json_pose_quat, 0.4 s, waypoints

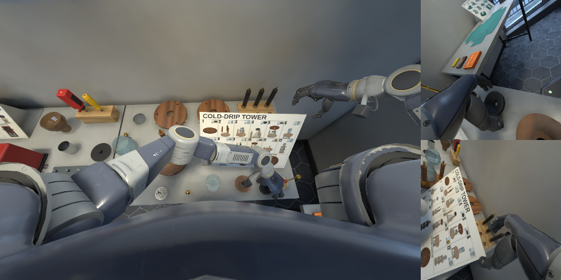R 403 -368 311, 4 4 -100, 76 64 5, 67, tips 15 5 124, 24 88 125, 6 88 126, -10 40 66, -21 39 59. L 160 -274 21, -3 -3 -100, 71 70 -5, 78, tips 15 -1 124, 24 -93 125, 6 -94 125, -10 -41 66, -21 -39 60. Base. Head -3 66. Camera 92 -6 767, 41 -2 -91, -5 -100 0
{"right": {"position": [0.403, -0.368, 0.311], "rotation": [0.010, 0.421, 0.907, 0.024], "gripper": 0.067, "thumb": [0.015, 0.005, 0.124], "index": [0.024, 0.088, 0.125], "middle": [0.006, 0.088, 0.126], "ring": [-0.010, 0.040, 0.066], "little": [-0.021, 0.039, 0.059]}, "left": {"position": [0.160, -0.274, 0.021], "rotation": [0.009, -0.386, -0.922, 0.022], "gripper": 0.078, "thumb": [0.015, -0.001, 0.124], "index": [0.024, -0.093, 0.125], "middle": [0.006, -0.094, 0.125], "ring": [-0.010, -0.041, 0.066], "little": [-0.021, -0.039, 0.060]}, "base": [0.000, 0.000, 0.000], "head": [-0.051, 1.150]}

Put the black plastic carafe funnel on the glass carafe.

{"right": {"position": [0.403, -0.368, 0.312], "thumb": [0.015, 0.006, 0.124], "ring": [-0.010, 0.040, 0.065]}, "left": {"position": [0.160, -0.274, 0.019], "rotation": [0.009, -0.386, -0.922, 0.023], "gripper": 0.065, "thumb": [0.015, -0.009, 0.124], "index": [0.024, -0.088, 0.125], "middle": [0.006, -0.089, 0.125], "ring": [-0.010, -0.040, 0.066], "little": [-0.021, -0.039, 0.059]}}
